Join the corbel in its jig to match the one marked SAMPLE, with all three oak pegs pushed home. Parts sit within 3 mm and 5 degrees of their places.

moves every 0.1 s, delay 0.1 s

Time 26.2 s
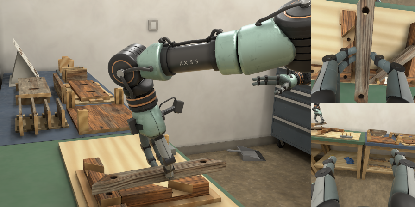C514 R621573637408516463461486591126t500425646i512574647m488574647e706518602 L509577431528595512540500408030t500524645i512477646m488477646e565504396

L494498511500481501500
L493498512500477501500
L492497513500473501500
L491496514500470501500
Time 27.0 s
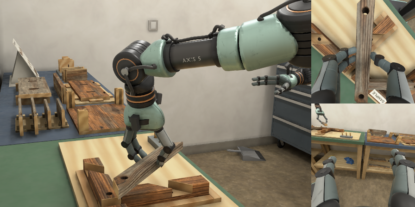C514 R621573638408516463461486591126t500425646i512574647m488574647e706519602 L500576442510596528592501461030t500524645i512477646m488477646e565502395

L487498517500464500500
L488498516500464500500
L488498515500464500500
L489498514501464500500
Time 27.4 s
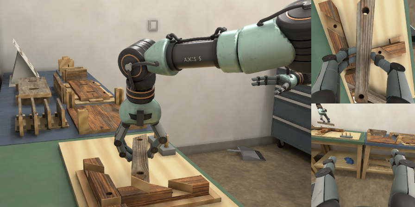C514 R621573638408516463461486591126t500425646i512574647m488574647e706519602 L494576449496596529599501511030t500524645i512477646m488477646e566505396

L490499513501465500500
L491500512500465500500
L494501511500466500500
L496502510500468500500
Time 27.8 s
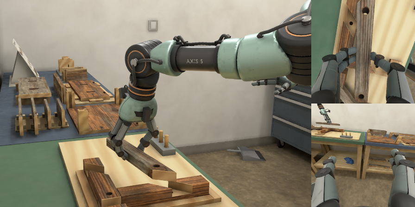C514 R621573638408516463461486591126t500425646i512574647m488574647e706519602 L490576455483596524582500557030t500524645i512477646m488477646e567510399

L497505509500470500500
L498507508500473500500
L500511506500478501500
L500514505500482501500
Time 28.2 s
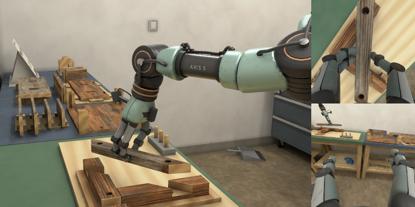C514 R621573638408516463461486591126t500425646i512574647m488574647e706519602 L488579458475596515552500585030t500524645i512477646m488477646e569518405

L501515502500490501500
L501513501
L501508499
L501502499500500500500
